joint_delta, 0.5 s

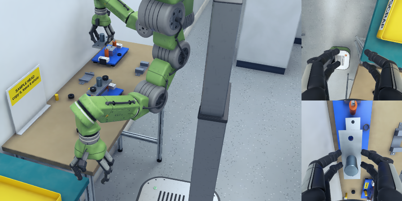R joints 22 0 54 59 62 -149 -135, 501 -368 1014, 0 1 -100, -99 10 0, 45, tips 19 -31 146, 18 29 146, -18 30 146, -18 -31 146. L joints 65 -23 53 87 111 158 -131, 223 505 986, 0 0 -100, 100 6 0, 60, tips 18 38 147, 18 -38 147, -18 -38 147, -18 38 147. Torso joints 830. Base. Camera -123 1251 1836, 18 -80 -57, -97 -23 2

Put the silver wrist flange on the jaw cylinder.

R589568423494467536380485t500513497i500481495m500480494r500520495 L500501499500500499500501i500500500m500500500r500500500
